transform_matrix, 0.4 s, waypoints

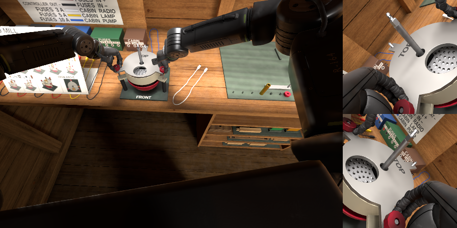R 611 -50 983, -1 0 -100, 96 29 -1, 19, tips 11 23 104, 20 57 105, 6 54 104, -8 34 51, -17 33 46. L 652 152 983, -1 2 -100, -85 53 2, 21, tips 14 -22 104, 20 -55 105, 5 -55 105, -8 -34 51, -17 -32 47. Base. Camera 122 -10 1445, 49 -7 -87, -15 -99 0
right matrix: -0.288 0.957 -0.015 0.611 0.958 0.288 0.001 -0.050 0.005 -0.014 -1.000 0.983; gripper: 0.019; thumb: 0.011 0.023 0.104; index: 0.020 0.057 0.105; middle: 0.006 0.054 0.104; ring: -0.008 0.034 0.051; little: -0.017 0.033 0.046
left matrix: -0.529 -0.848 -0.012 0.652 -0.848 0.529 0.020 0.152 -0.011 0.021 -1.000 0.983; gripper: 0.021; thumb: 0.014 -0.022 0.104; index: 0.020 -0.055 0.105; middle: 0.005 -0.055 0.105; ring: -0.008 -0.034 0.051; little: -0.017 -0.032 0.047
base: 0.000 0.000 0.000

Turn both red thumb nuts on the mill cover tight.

right matrix: 0.450 0.893 -0.005 0.611 0.893 -0.450 0.003 -0.048 0.000 -0.006 -1.000 0.984; gripper: 0.005; thumb: 0.018 0.048 0.095; index: 0.018 0.045 0.101; middle: 0.005 0.043 0.100; ring: -0.008 0.034 0.048; little: -0.018 0.033 0.043
left matrix: -0.983 -0.183 -0.002 0.653 -0.183 0.983 0.006 0.153 0.001 0.006 -1.000 0.984; gripper: 0.006; thumb: 0.014 -0.046 0.095; index: 0.018 -0.041 0.101; middle: 0.005 -0.042 0.100; ring: -0.008 -0.034 0.049; little: -0.018 -0.033 0.044
